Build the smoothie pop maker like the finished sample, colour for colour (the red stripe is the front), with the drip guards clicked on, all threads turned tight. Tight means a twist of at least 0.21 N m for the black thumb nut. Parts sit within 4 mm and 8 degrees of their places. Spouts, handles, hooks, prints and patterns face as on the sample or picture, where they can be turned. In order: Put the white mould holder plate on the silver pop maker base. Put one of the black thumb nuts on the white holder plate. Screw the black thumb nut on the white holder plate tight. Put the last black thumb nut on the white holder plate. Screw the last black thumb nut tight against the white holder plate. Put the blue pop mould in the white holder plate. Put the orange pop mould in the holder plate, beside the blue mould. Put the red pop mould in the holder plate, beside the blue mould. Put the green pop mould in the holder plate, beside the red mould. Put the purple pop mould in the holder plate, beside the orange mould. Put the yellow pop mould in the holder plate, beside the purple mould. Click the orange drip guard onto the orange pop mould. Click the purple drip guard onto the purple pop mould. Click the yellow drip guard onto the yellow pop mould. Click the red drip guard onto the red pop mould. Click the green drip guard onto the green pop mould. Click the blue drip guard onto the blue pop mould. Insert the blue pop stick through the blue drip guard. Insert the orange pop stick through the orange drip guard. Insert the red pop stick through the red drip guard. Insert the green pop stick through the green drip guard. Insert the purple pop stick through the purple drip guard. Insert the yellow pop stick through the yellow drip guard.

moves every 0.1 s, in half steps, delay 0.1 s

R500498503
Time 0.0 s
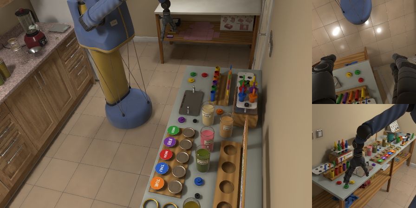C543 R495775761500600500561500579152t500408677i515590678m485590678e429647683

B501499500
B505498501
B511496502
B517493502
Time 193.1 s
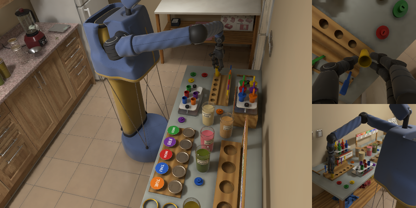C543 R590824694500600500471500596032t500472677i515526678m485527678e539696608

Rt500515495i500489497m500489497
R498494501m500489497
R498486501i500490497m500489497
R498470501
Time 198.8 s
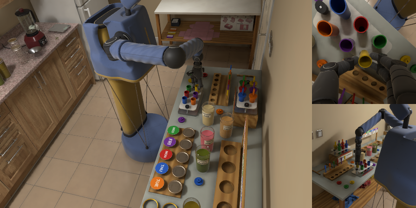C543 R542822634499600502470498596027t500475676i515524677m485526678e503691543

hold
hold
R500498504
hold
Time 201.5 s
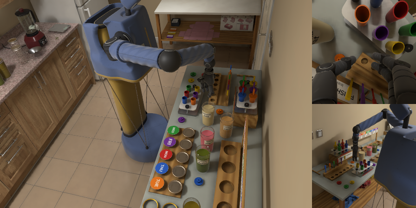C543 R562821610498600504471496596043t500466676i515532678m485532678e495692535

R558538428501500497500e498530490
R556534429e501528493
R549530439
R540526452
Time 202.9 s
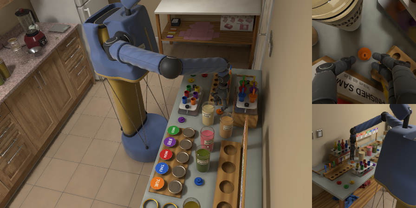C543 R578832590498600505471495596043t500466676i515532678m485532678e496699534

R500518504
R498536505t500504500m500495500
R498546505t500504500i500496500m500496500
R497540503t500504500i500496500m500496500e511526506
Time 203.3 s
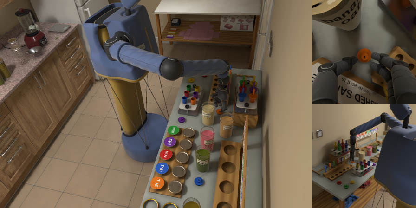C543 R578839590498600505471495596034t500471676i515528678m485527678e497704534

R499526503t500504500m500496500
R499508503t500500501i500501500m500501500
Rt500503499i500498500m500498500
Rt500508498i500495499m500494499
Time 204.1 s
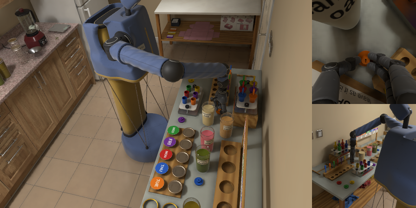C543 R578842590499600505471495596016t500480675i515518676m485519676e498705534

R499490503t500507498i500496499m500494499
R499478503498498501500
R497458503498490501500t500508498i500496499m500494499
R491440509498480501500t500504499i500499500m500496500
R475428513499470498500
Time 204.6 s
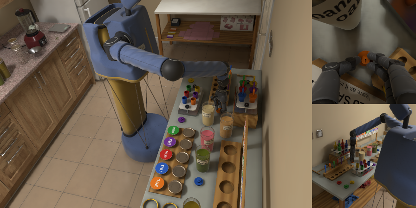C543 R577835591498600504464496593016t500480675i515518676m485519677e497700535

R461426520499464498500t500506498i500498500e476440495
R447432523498462501500i500497500m500495499
R439440529498462501500t500508497i500496499m500494498
R432450530498462501500t500509497i500495499m500493498
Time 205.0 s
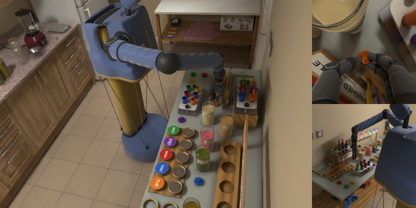C543 R568822594498600502443497582016t500480676i515518677m485519677e491687533

R428456530500462500500i500495498m500492497
R427460532500462500500e470462491
R423464534498462501500m500493498e473462494
R423464534498462501500e473466494
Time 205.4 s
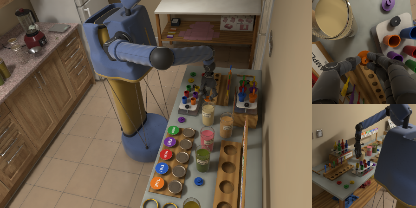C543 R553814600500600501423499563015t500480676i515517676m485518677e484678531

R427466532501464502500e470472491
R434470529501468502500
R445476524500474500500
R462482519500482500500
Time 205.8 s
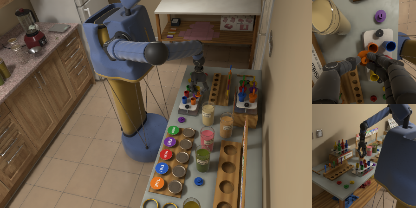C543 R537807607500600500408500540015t500480676i515517676m485518677e478672530

R477488512501488502500
R488492507
hold
hold
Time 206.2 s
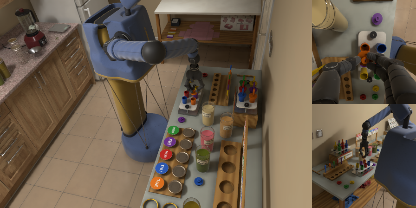C543 R534805608500600500406499535015t500480676i515517676m485518677e477671530

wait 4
Rt500510496i500495499m500492498
hold
hold
R499504498
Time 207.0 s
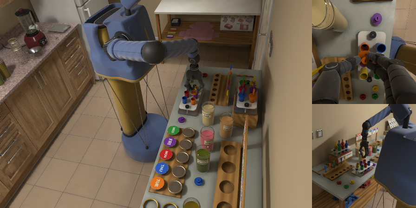C543 R534805608499600500406499535015t500480676i515516677m485518677e477671530

R496512491
R493524484
R491534480e494522485
R494536485e500526489
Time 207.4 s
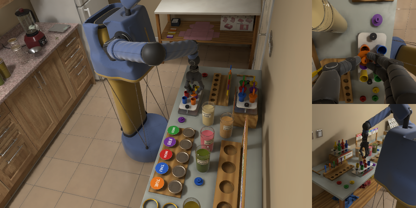C543 R533809605499600500406499535015t500480676i515516677m485518677e476675527

R497530493e500524489
R497524499499500498500
R498514501
R498506501
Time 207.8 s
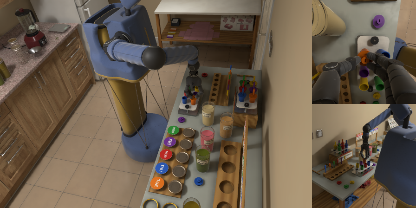C543 R533816603500600500406500535015t500480676i515516677m485518677e477678526

hold
R499498503
hold
hold
R499498503498506501500
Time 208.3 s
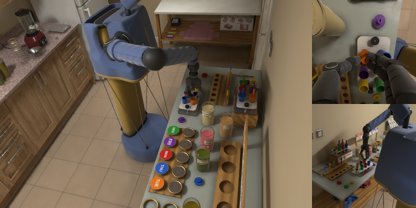C543 R533817603500600500406500535014t500480676i515516677m485517677e477678526

R501500502498510501500
R501504502500508500500
R499508503
R496514502
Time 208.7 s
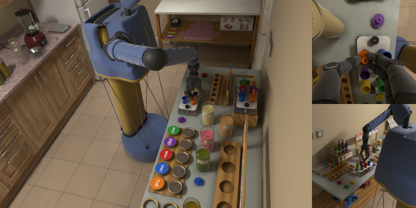C543 R533817603500600500408500540014t500480676i515516677m485517677e477679526

R499522503
R499526503
R499530503
R498530501
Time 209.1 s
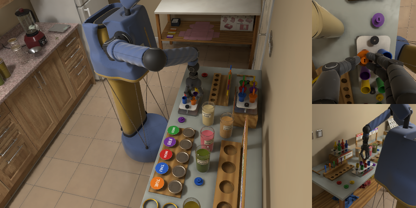C543 R533818603500600500408500540014t500479676i515515675m485516676e478680526

R500528500
R498520501
R498510501
R498502501
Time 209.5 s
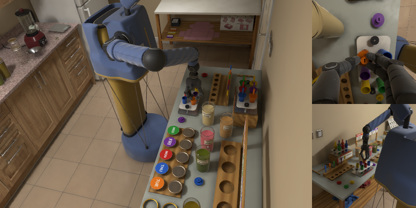C543 R533818603499600500408499540014t500479676i515515676m485517676e477680526

R499496503
R499496503
R497496503
hold
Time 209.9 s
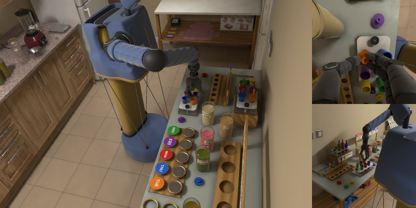C543 R533817603499600500408499540014t500480676i515516677m485517677e477680526

hold
R500496504t500509497i500497499m500495498
R499494503t500503499i500499499m500498499e498494501
Rt500499500i500501500m500501500
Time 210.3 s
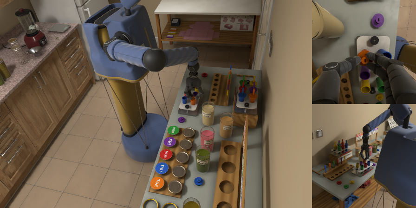C543 R533817603500600500408500540015t500479676i515516676m485517677e477679526

Rt500498500i500502500m500502500
Rt500497500i500503500m500503500
R501498502t500498500i500503500m500503500
Ri500504501m500503501
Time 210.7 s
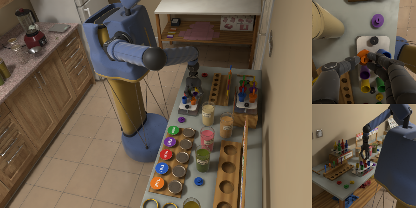C543 R533817603500600500408500540020t500477676i515518676m485520677e477679526

Rt500499500i500504501m500503501
R500492504i500503501
R500484504i500502501
R496478500
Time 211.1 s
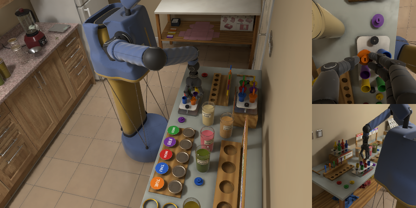C543 R533815603500600500408500540023t500476676i515522678m485522678e477678526

R490476491
R477484477
R461500462501500502500
R448516447e436516458
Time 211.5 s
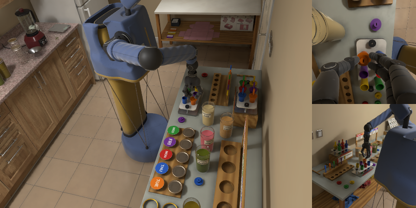C543 R528813598499600500408499540024t500476676i515523678m485522678e469677522

R439526435502500504500e425522454
R435534432e419532451
R434544435500500504500e423548449
R445550445e432572449
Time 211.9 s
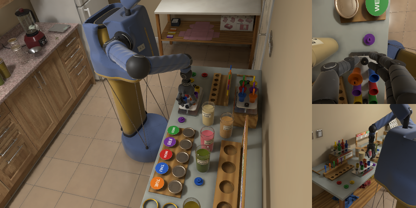C543 R515821583497600501408497540024t500476676i515523678m485522678e453683512

R460552459499500503500e446576458
R474546476
R487534490
R496518500
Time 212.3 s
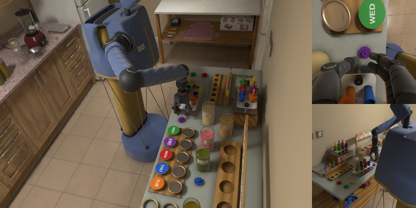C543 R509831577496600501408496540024t500476676i515523678m485522678e447695507

R499504503500500500500
R499498503
hold
R499498503
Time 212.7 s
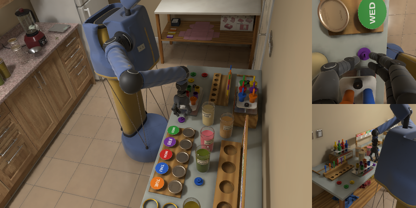C543 R508832577496600502408496540024t500476676i515523678m485522678e446696506

hold
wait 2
R499506503
R499518503
R500536504
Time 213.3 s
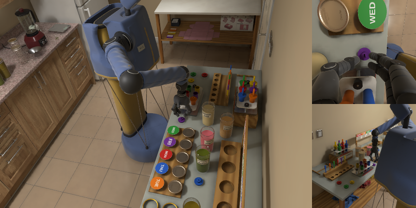C543 R509833577496600502408496540024t500476676i515523678m485522678e447697506

R500548504e508548494
R499542503e498556490
R497528503e491550491
R497512503
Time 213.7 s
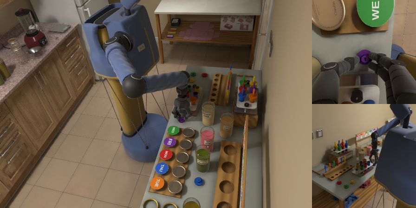C543 R509842577496600502408495540024t500476676i515523678m485522678e448706505

Rm500501501
Ri500501501
Rt500500501m500502501
hold
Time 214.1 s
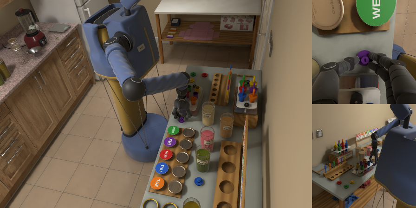C543 R509842577496600502408495540024t500476676i515522678m485522678e448707505

hold
Rt500499500i500501501m500502501
hold
Rt500504500i500497501m500498501
Rt500505500i500496500m500496500
Ri500495500
Rt500505500i500494500m500495500
Rt500501500i500495500m500495500
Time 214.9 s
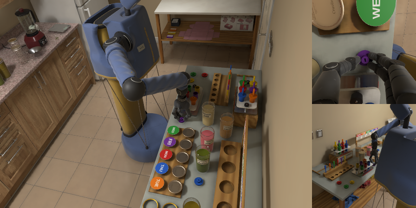C543 R509842577496600502408496540016t500480677i515519678m485519678e448707505

Ri500501500m500501500
Rt500505498i500497499m500498499
Rt500510496i500494498m500495498
R497502503t500512495i500491497m500492497
R497494503
R497480503
